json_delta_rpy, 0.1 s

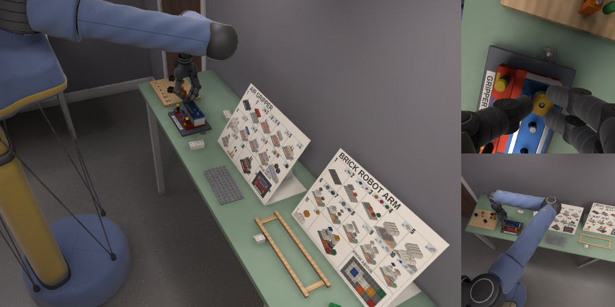R 676 -179 101, 0 -1 -100, 100 -7 0, 12, tips 0 -17 175, 15 18 178, -15 18 178. Base. Camera -207 -1364 1004, 54 54 -65, 73 -69 4

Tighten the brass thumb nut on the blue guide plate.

{"arm": {"position": {"x": -0.3, "y": -0.1, "z": -0.2}, "grip": 0.10, "thumb": {"thumb_x": 0.0, "thumb_y": -1.2, "thumb_z": 0.1}, "index": {"index_x": 0.0, "index_y": 1.4, "index_z": 0.1}, "middle": {"middle_x": 0.0, "middle_y": 1.4, "middle_z": 0.3}}}
